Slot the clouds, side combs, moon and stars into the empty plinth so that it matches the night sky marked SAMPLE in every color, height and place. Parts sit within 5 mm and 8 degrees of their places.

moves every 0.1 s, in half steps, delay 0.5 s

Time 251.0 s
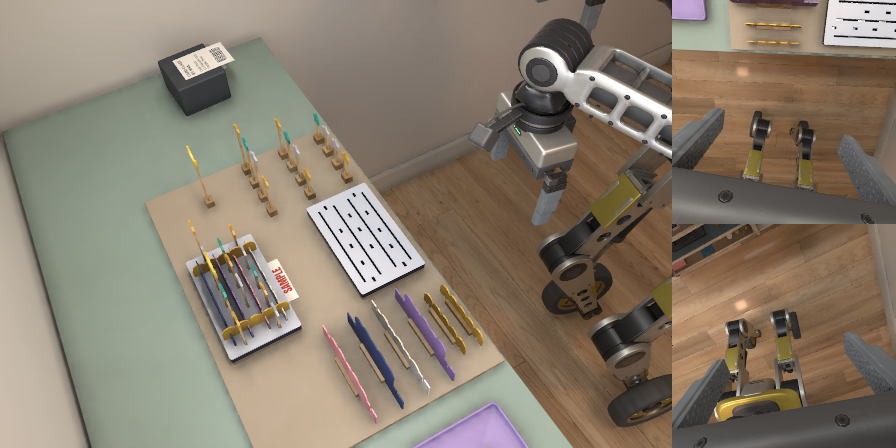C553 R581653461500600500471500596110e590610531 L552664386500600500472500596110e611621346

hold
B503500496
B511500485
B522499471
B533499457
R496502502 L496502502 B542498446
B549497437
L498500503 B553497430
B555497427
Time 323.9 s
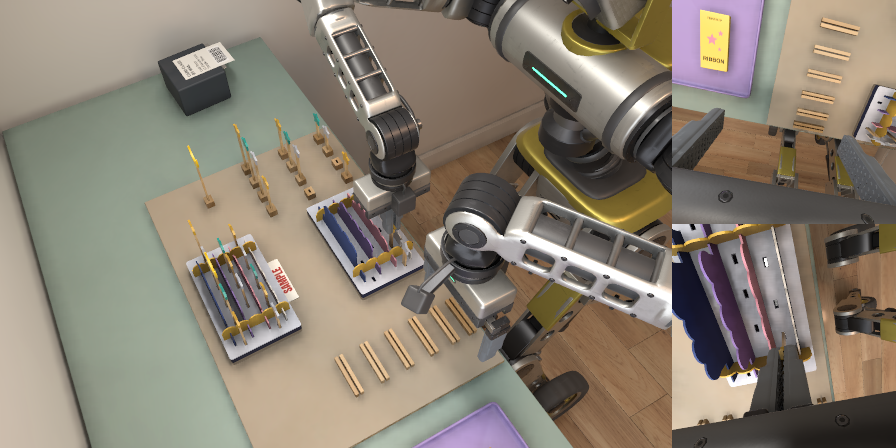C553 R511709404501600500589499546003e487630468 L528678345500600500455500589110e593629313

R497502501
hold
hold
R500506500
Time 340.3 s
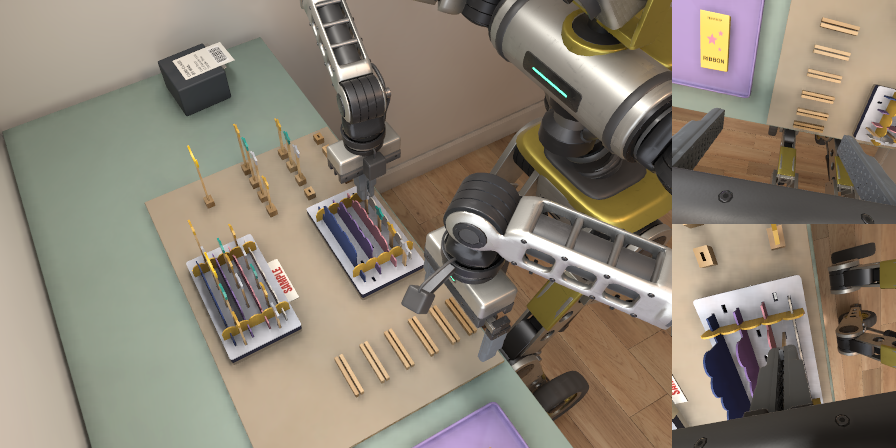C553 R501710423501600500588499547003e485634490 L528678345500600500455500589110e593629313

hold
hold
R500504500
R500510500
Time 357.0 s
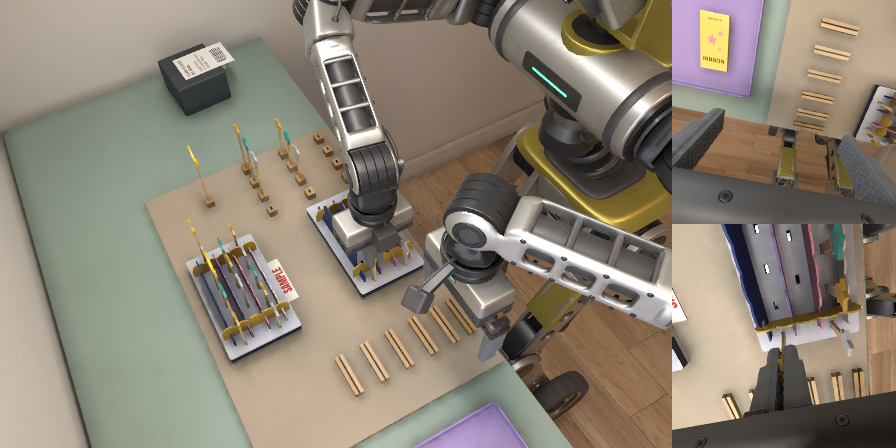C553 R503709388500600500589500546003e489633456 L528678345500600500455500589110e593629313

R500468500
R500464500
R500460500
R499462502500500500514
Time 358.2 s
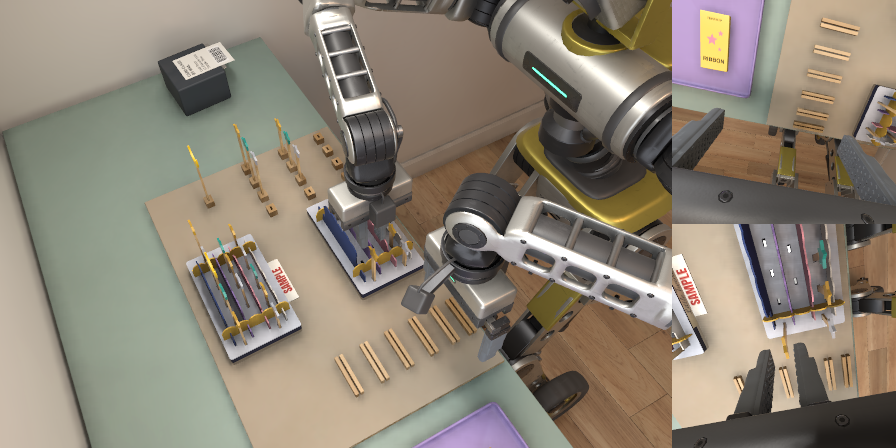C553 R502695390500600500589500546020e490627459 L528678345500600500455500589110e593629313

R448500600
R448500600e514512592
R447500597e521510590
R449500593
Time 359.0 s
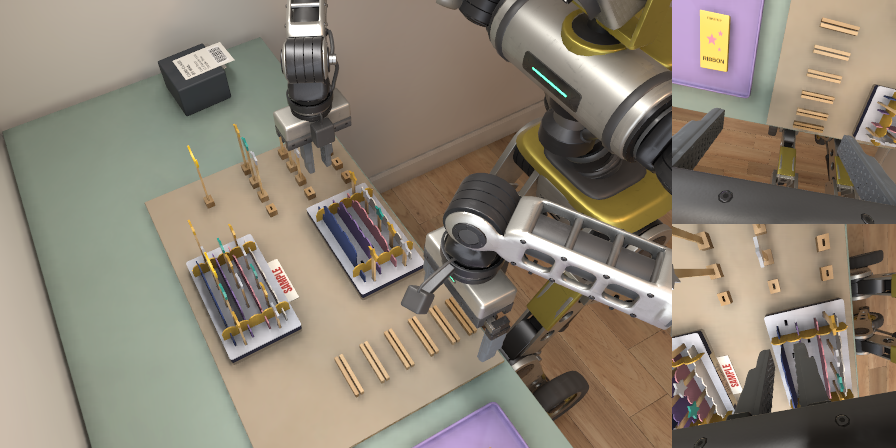C553 R480694430500600499589500546020e488629499 L528678345500600500455500589110e593629313

R496524507
R499524502
R500516500
hold
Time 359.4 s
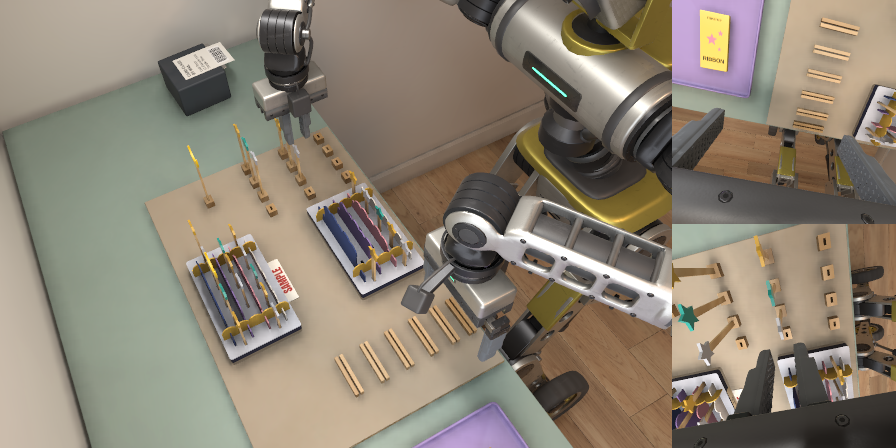C553 R472695446500600500589500546020e493633514 L528678345500600500455500589110e593629313

hold
hold
R500510500
R500524500
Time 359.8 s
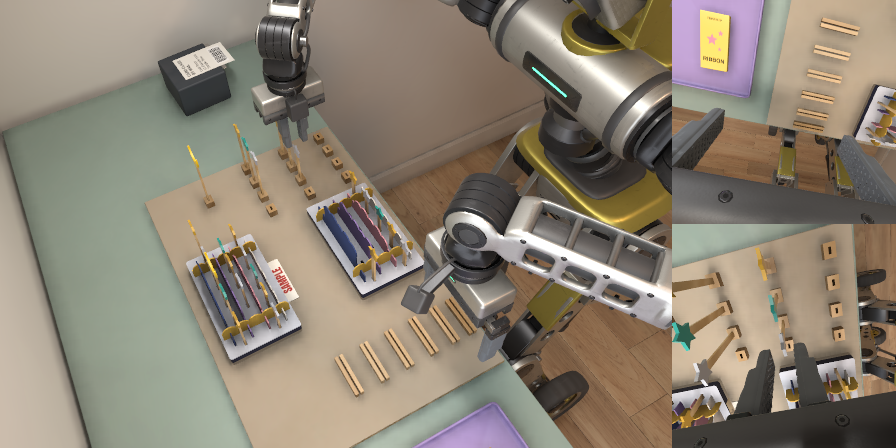C553 R471700448500600500589500546020e493635516 L528678345500600500455500589110e593629313

R499538502
R499544502
R499538502
R500526500500498500500
R500512500
R498506499
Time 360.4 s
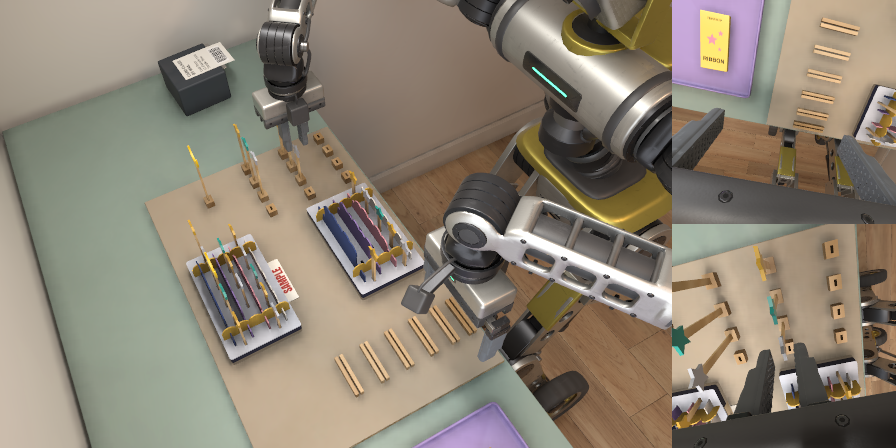C553 R471703447500600500589500546020e492636516 L528678345500600500455500589110e593629313

hold
R500500500
R500498500500500500480
hold
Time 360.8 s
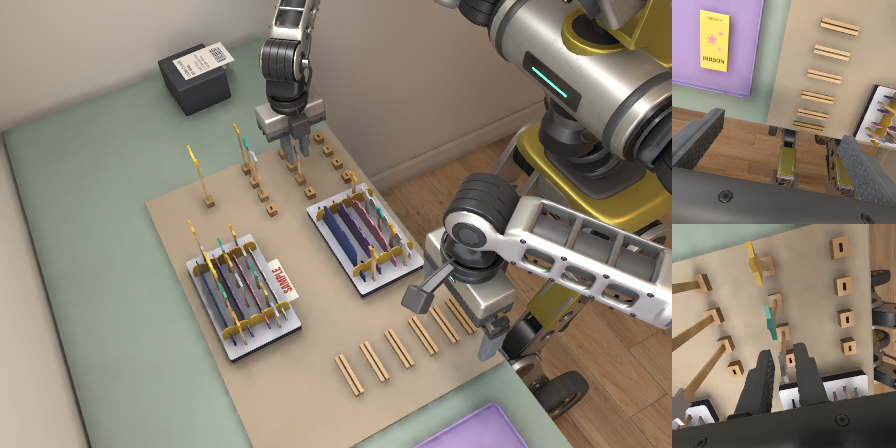C553 R471710448500600500589500546020e491639515 L528678345500600500455500589110e593629313

R500500500
hold
R500498500
R500486500e503486499
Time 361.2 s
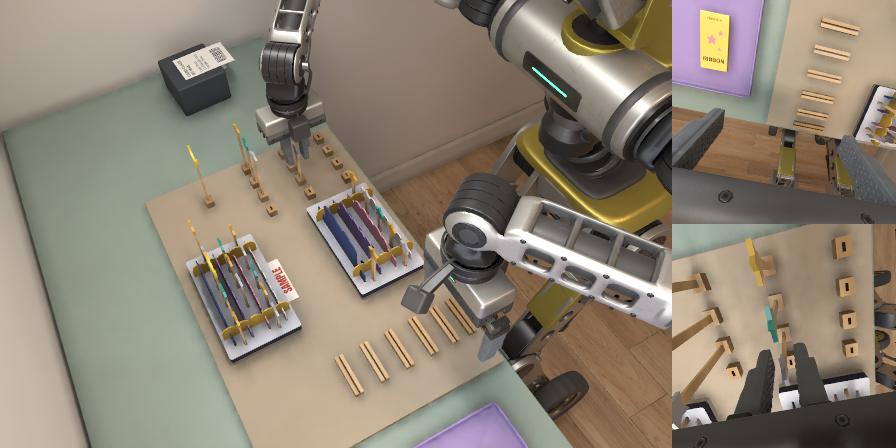C553 R471711448500600500588500547020e491640515 L528678345500600500455500589110e593629313

R501470498e504482500
R510454488
R523446472
R543448452
R562456438
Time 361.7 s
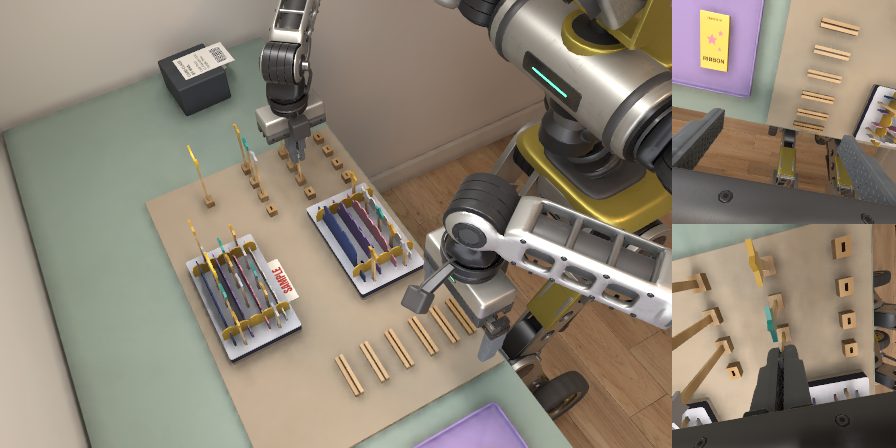C553 R471711448500600500588500547003e491640515 L528678345500600500455500589110e593629313

R572466430
R574472426e487466432
R572484422e488468423
R565498418e490476412
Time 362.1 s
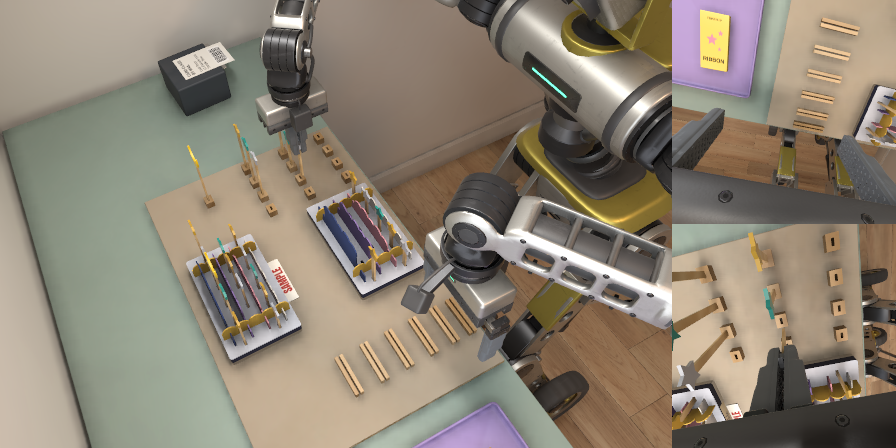C553 R473702445500600500588500547003e492635514 L528678345500600500455500589110e593629313

R554518413
R544530414
R533538426
R523538446
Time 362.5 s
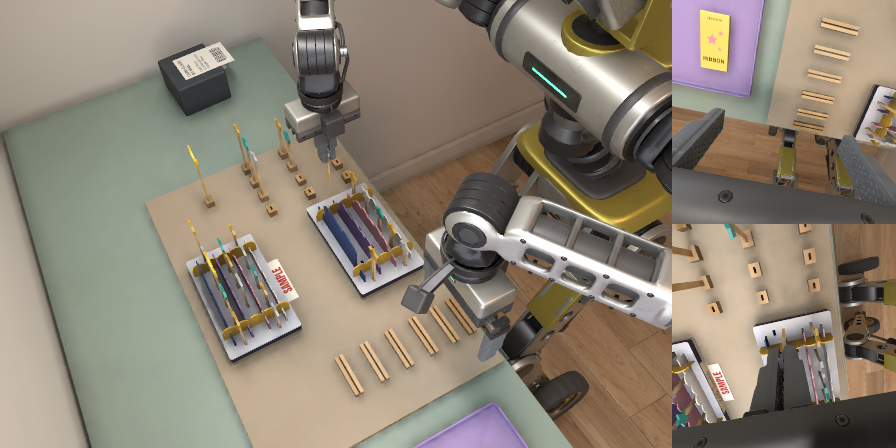C553 R487694430500600501588500547003e489629501 L528678345500600500455500589110e593629313

R511534472
R504526491
R501514498
hold
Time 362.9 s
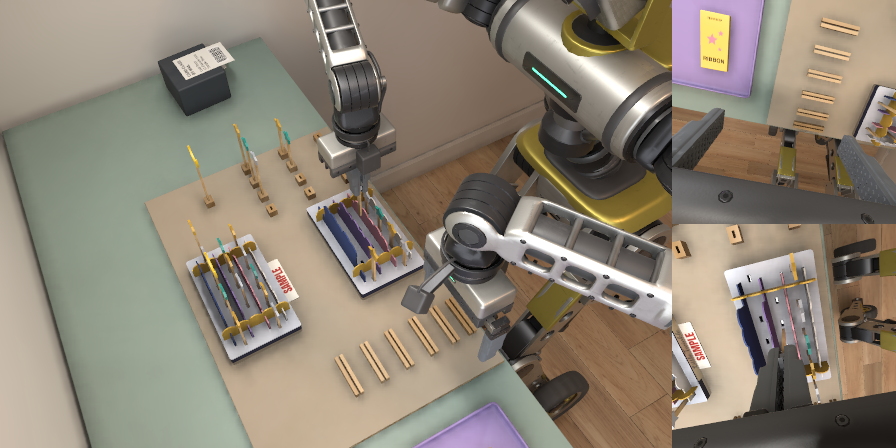C553 R499697412500600501588500547003e487626481 L528678345500600500455500589110e593629313

hold
hold
R499504502
R500508500
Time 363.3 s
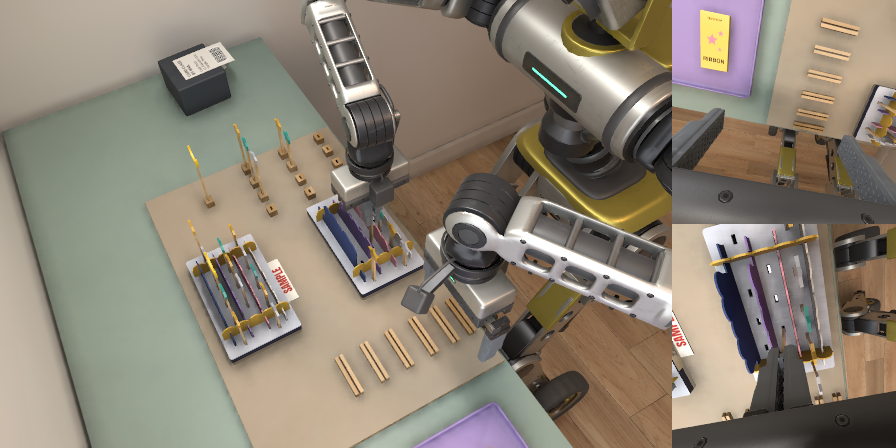C553 R503704404500600500588500547003e486629472 L528678345500600500455500589110e593629313

R500510500
R498508499
R495506497
R492506497
R500506500
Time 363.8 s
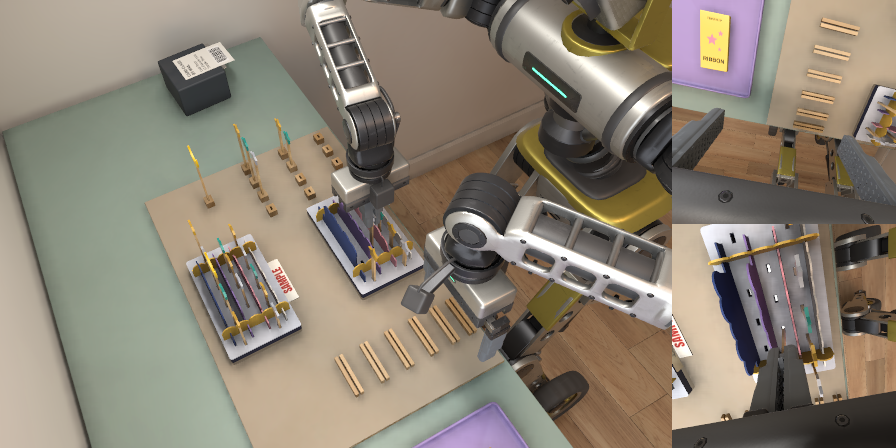C553 R503705404500600500588500547003e486630472 L528678345500600500455500589110e593629313

R508504505
R507506504
R500506500
R497502498
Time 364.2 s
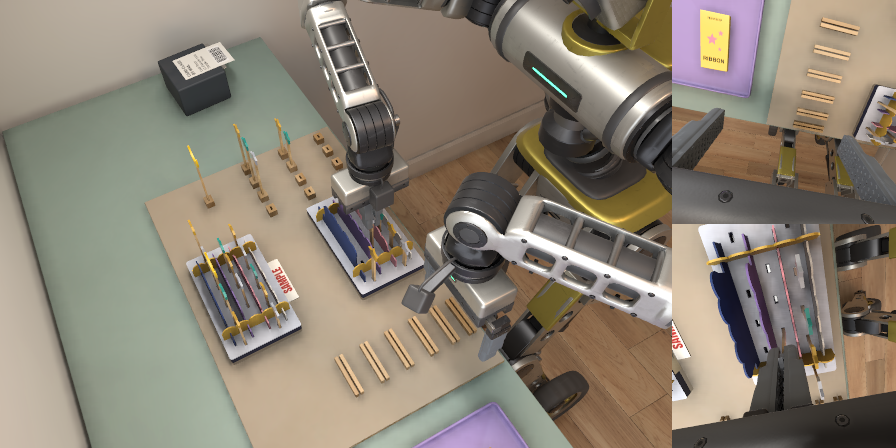C553 R503706404500600500588500547003e486630471 L528678345500600500455500589110e593629313

R498500499
hold
hold
R500504500
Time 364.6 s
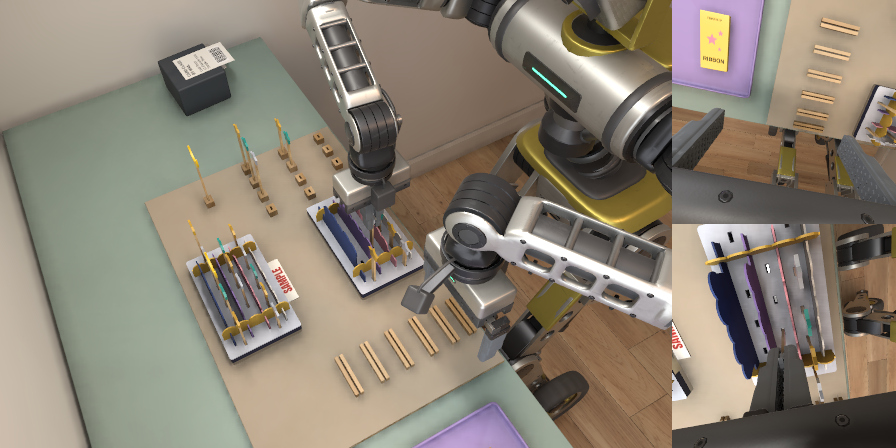C553 R503706405499600500588501547003e486630472 L528678345500600500455500589110e593629313

R500510500
R500510500
R499506502
hold
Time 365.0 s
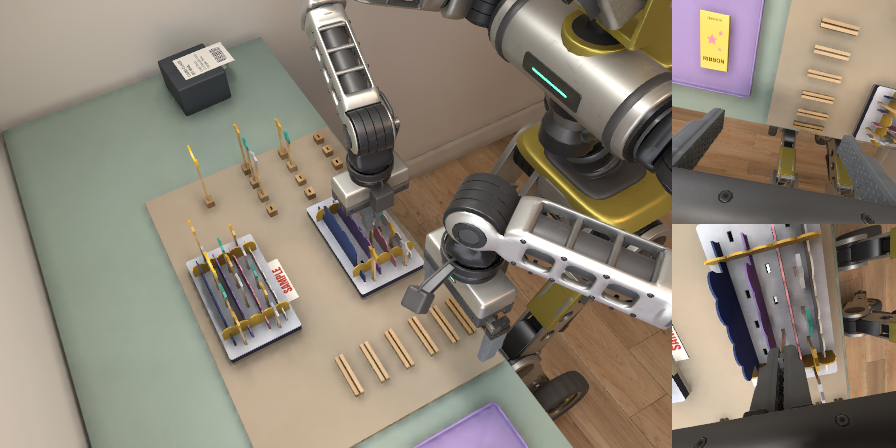C553 R503707404500600500588500547003e486631471 L528678345500600500455500589110e593629313

R500502500500500500510
R500502500500500500505
hold
hold
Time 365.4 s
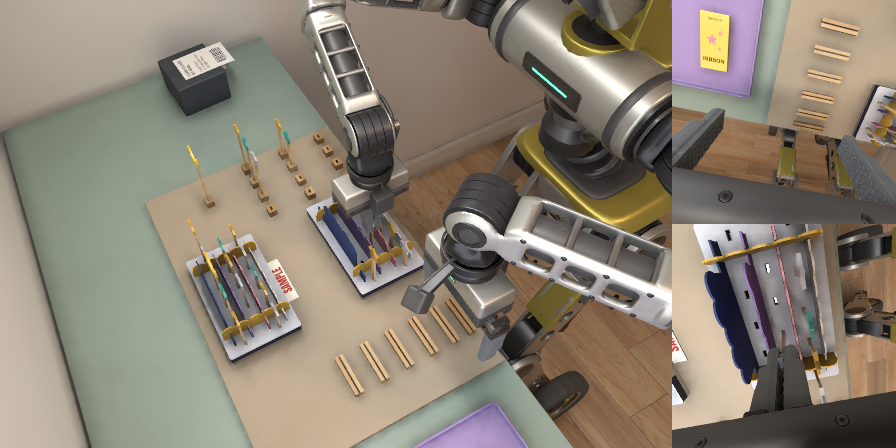C553 R503708404500600500588500547003e486632471 L528678345500600500455500589110e593629313

R500498500
R500488500e504486498
R500476500
R500468500
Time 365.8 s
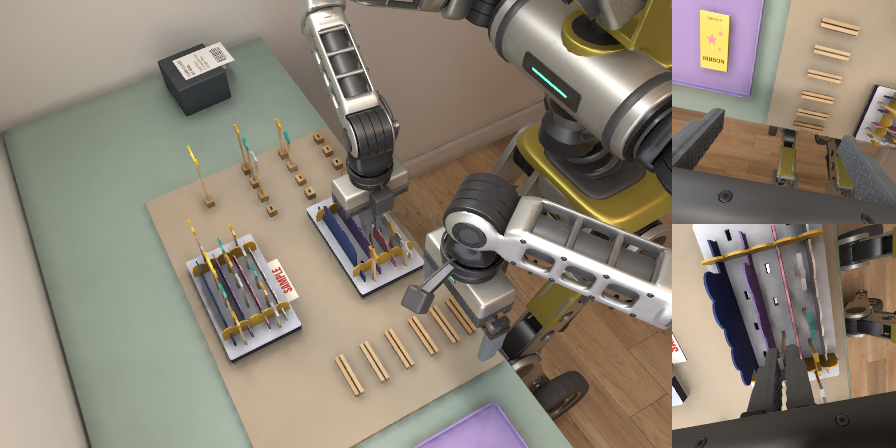C553 R503709404500600500588500547006e485632471 L528678345500600500455500589110e593629313

R500466500
R500462500
R495460504500500500514
R484458525
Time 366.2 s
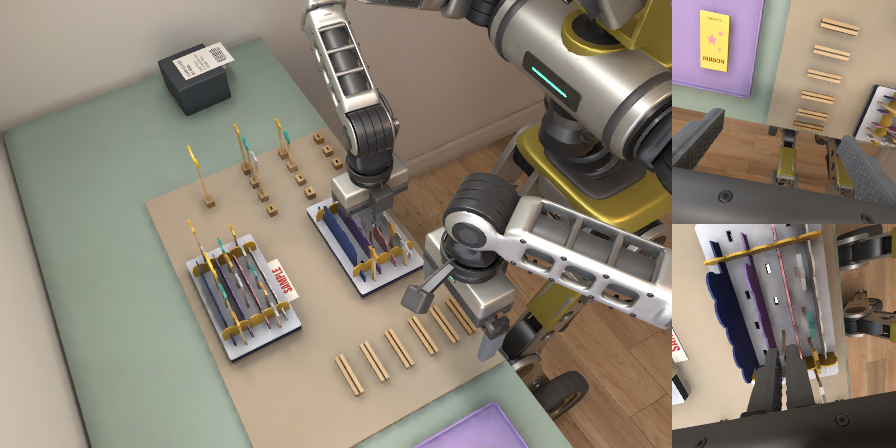C553 R503707404500600500588500547006e486631471 L528678345500600500455500589110e593629313

R467460548
R452474571
R442488586
R439496591e510512595
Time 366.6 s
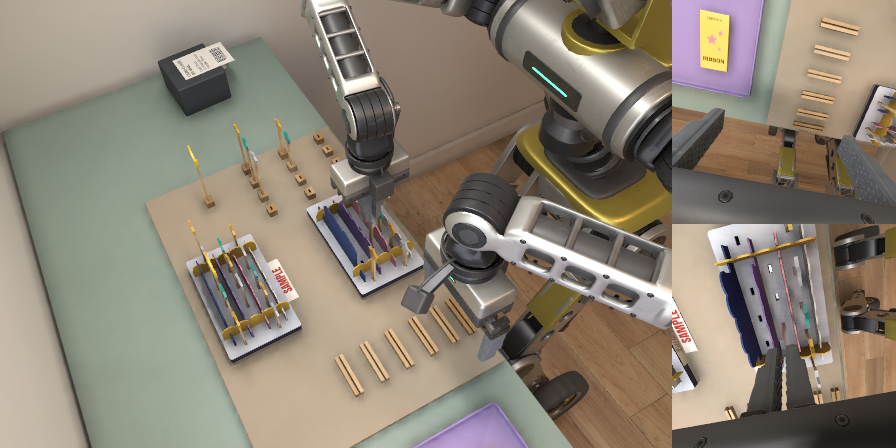C553 R503699405500600500588500547006e487627473 L528678345500600500455500589110e593629313

R440500592502502501500e517512592
R439500591
R438500593
R438500593
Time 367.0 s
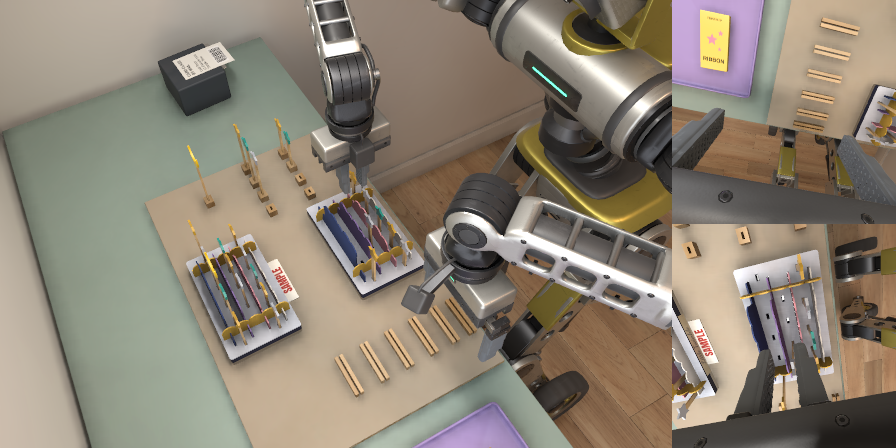C553 R495692416500600499588500547020e487625485 L528678345500600500455500589110e593629313

R439502591
R440504590
R442508586e529520552
R453522569e520516535
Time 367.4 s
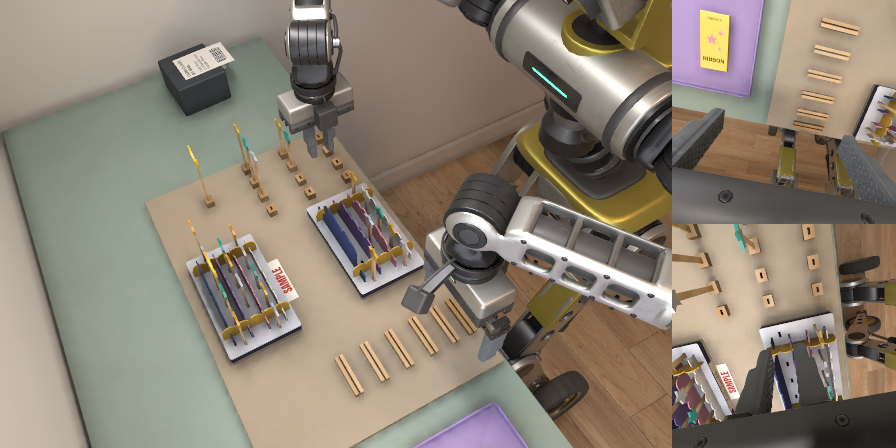C553 R481692436500600500589500546020e490629505 L528678345500600500455500589110e593629313

R466534549
R481536526
R492528509
R499516502
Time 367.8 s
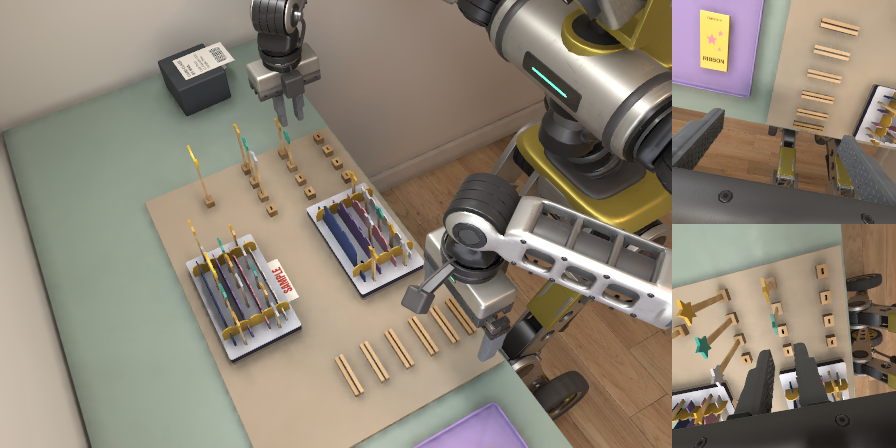C553 R468693456500600500589500546020e496636521 L528678345500600500455500589110e593629313

hold
hold
hold
R500510500
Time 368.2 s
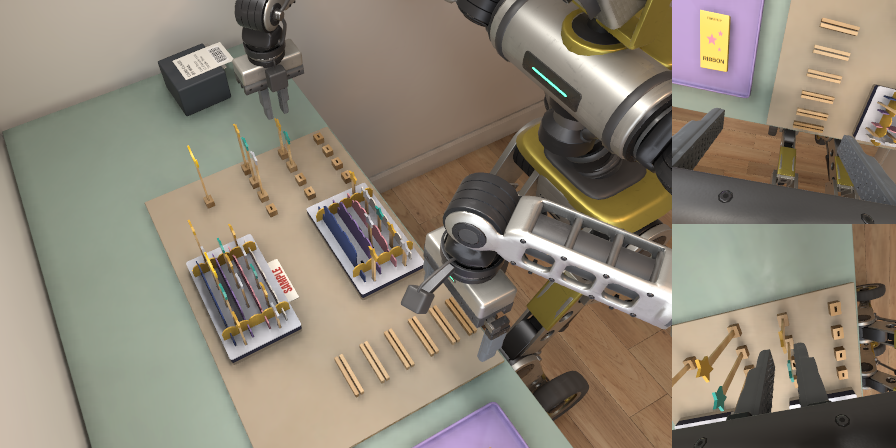C553 R462699465500600500589500546020e499639527 L528678345500600500455500589110e593629313

R500524500
R499538502
R499544502
R500536500
R498524499
